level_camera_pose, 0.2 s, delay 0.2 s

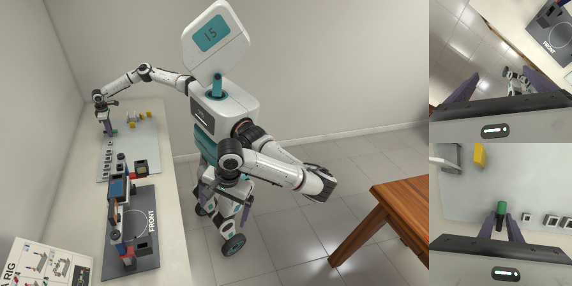R -626 942 1126, 1 100 0, 24 0 -97, 32. L 52 640 387, 0 100 0, -88 0 47, 128. Base. Camera 989, 3 67 74, 100 -4 0
R344736531501600500524500403032 L513660347500600500412500547128 B500500500

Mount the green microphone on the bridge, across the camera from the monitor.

R344734531500600500524500403000
